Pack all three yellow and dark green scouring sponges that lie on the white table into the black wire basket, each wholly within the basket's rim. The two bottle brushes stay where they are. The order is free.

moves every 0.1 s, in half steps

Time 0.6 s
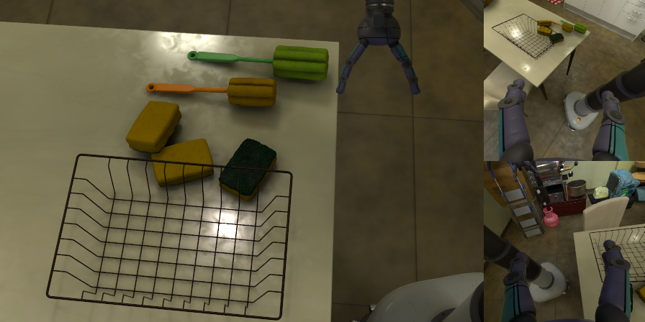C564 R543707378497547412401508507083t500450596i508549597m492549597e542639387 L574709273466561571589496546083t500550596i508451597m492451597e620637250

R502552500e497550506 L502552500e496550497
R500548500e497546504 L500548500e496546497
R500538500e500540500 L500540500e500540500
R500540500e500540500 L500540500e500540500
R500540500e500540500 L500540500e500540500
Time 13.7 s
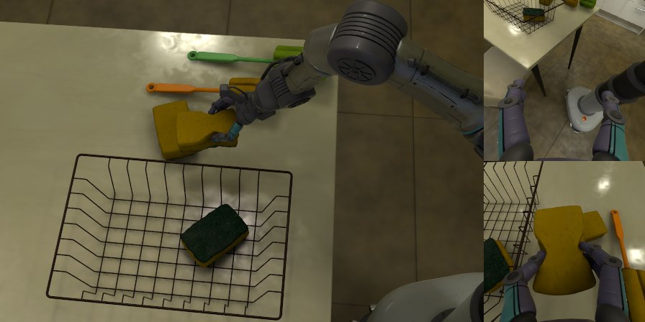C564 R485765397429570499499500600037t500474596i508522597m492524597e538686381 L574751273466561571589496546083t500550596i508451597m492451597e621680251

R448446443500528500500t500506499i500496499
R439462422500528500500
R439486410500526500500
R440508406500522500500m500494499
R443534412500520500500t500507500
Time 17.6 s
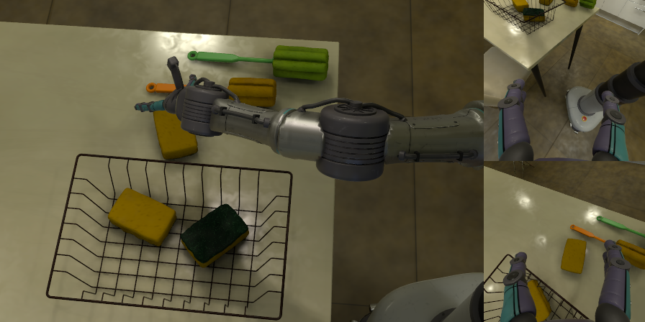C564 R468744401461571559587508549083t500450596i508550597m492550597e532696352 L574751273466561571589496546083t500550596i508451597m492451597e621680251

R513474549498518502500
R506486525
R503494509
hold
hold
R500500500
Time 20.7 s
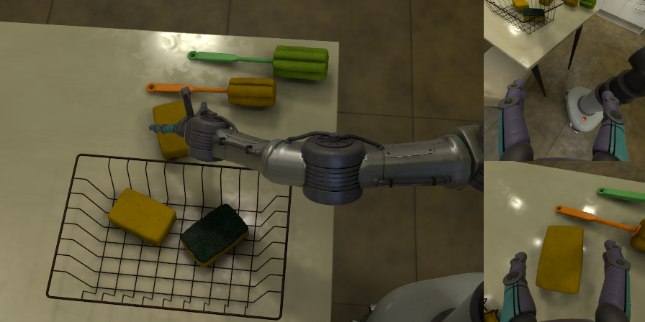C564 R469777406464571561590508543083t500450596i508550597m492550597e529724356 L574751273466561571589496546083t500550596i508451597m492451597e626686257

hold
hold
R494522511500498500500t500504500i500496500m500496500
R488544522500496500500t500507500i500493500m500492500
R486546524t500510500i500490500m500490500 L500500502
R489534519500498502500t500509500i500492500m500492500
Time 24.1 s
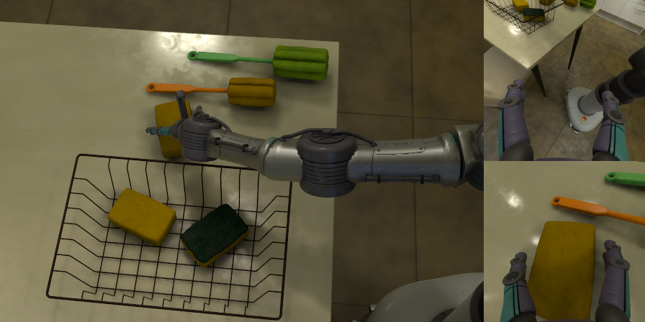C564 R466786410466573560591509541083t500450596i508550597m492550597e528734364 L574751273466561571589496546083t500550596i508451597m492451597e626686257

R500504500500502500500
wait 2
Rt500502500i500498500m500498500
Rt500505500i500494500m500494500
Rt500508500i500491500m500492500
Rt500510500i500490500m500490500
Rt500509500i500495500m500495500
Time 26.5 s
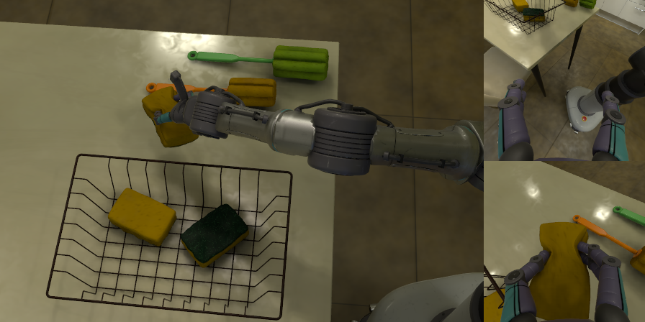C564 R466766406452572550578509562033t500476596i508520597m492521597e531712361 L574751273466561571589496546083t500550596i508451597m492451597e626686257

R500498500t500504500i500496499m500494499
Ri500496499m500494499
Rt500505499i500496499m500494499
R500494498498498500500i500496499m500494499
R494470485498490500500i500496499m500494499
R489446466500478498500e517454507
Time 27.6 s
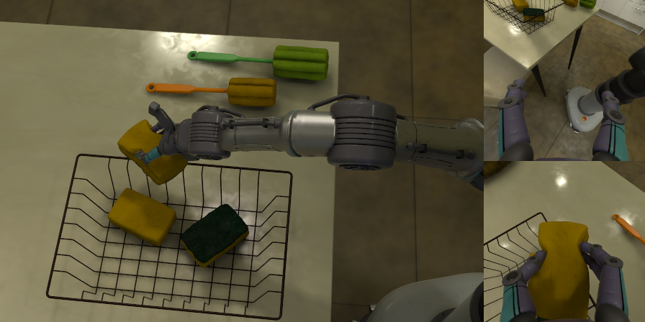C564 R460755380438573529550508586039t500472597i508522597m492523598e536701357 L574751273466561571589496546083t500550596i508451597m492451597e626687257

R483520400500466500500
R485530403500466500500t500507499
R486538407500466500500
R487548411498466500500
R489554415498466500500
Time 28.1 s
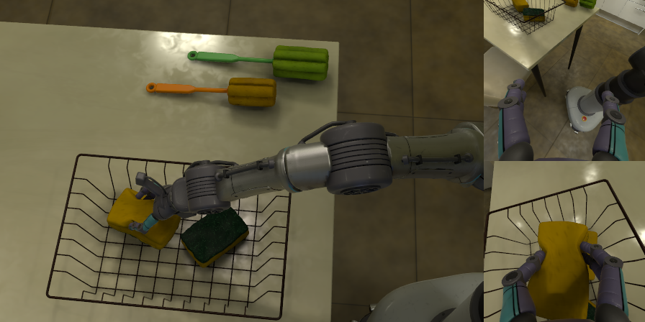C564 R456765355432573509521508597039t500472596i508522597m492523598e534707351 L574751273466561571589496546083t500550596i508451597m492451597e626686257

R489560427500466500500
R491564440500468500500
R494560459500472500500
R498554475500478500500
R498542488500486500500
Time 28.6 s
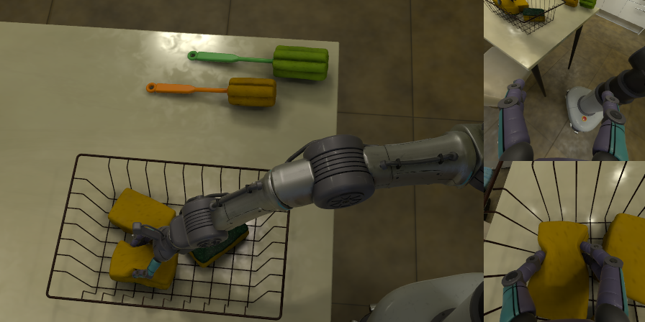C564 R454781342432573492497508600039t500472596i508523597m492523598e530719353 L574751273466561571589496546083t500550596i508451597m492451597e626686257

R499530496500490500500
R500516500
hold
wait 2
R500498500t500505500i500498500m500497499
R500496500t500494502i500509502m500508501
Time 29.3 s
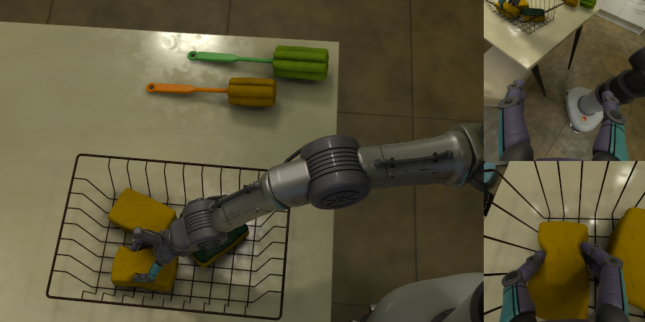C564 R454784342432573490493508599040t500472596i508523597m492523598e529723354 L574751273466561571589496546083t500550596i508451597m492451597e626686257

Rt500484501i500522500m500521500
R502492500t500480499i500523499m500523499
R502472500t500483497i500519496m500519497
R502448500t500491498i500509498m500509498
R512428502t500498499i500503499
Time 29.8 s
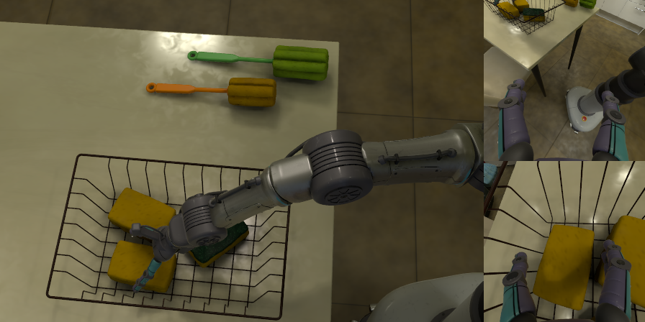C564 R454778342432573490493508599083t500449596i508550596m492549597e530718354 L574751273466561571589496546083t500550596i508451597m492451597e626687257

R524418504
R538416506i500499500
R545420507
R551426508
R553434508
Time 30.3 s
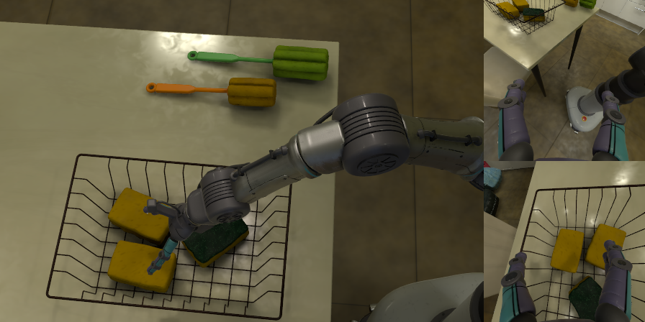C564 R464757343432573490493508599083t500450596i508549596m492550597e539696356 L574751273466561571589496546083t500550596i508451597m492451597e626687257

R545446507
R533460507
R517478505
R506492501
hold
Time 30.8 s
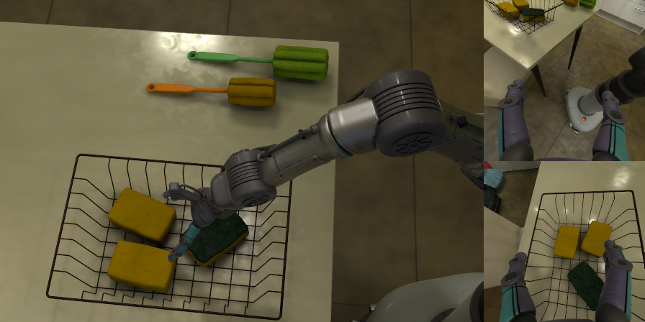C564 R471748345432573490493508599083t500450596i508549596m492550597e547687357 L574751273466561571589496546083t500550596i508451597m492451597e626687257

hold
hold
hold
hold
hold
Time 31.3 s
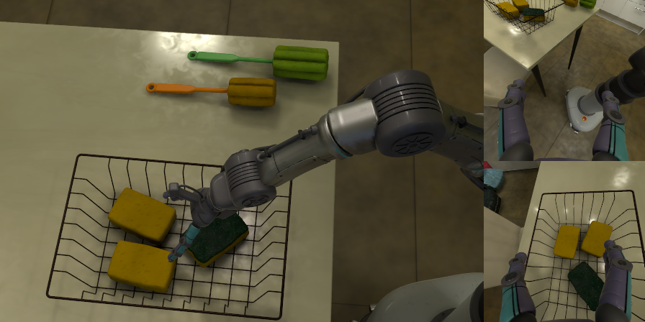C564 R471748345432573490493508599083t500450596i508549596m492550597e547687357 L574751273466561571589496546083t500550596i508451597m492451597e626686257

hold
hold
hold
hold
hold
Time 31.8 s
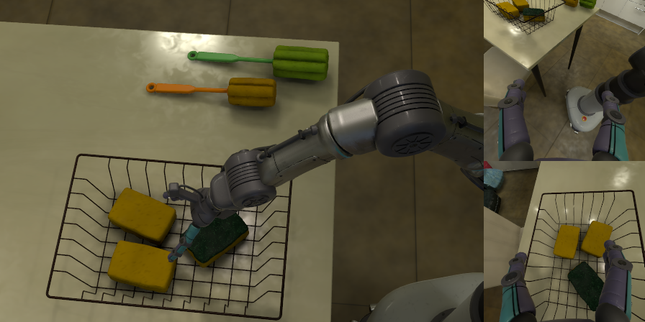C564 R471748345432573490493508599083t500450596i508549596m492550597e547687357 L574751273466561571589496546083t500550596i508451597m492451597e626686257

done
